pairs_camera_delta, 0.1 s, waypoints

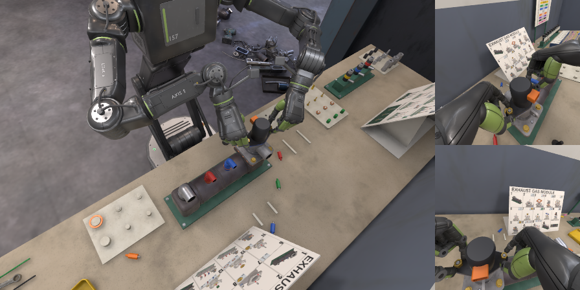R 88 -15 732, 38 45 81, 10 85 -52, 7, tips 15 32 124, 15 63 126, 7 44 66, -10 41 60, -22 41 54. L 174 -61 767, -48 50 72, -11 -85 52, 6, tips 15 -32 124, 15 -63 125, 7 -43 68, -10 -40 60, -22 -40 54. Base. Camera 821, 6 -53 -85

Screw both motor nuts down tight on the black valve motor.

R: position x=+0 y=+0 z=+0 rotation rx=+0.1 ry=-0.9 rz=-1.2 grip=+2 thumb thumb_x=+0 thumb_y=-1 thumb_z=+0 index index_x=+0 index_y=+2 index_z=+0 middle middle_x=+0 middle_y=-2 middle_z=+4 ring ring_x=+0 ring_y=-2 ring_z=+3 little little_x=+1 little_y=-1 little_z=+4 | L: position x=+1 y=+1 z=+1 rotation rx=+0.1 ry=-0.6 rz=-0.8 grip=+3 thumb thumb_x=+0 thumb_y=+3 thumb_z=+0 index index_x=+0 index_y=-1 index_z=+0 middle middle_x=+0 middle_y=+1 middle_z=+3 ring ring_x=+0 ring_y=+0 ring_z=+4 little little_x=+0 little_y=+0 little_z=+2 | base forward=+1 left=+0 turn_left=+0.0
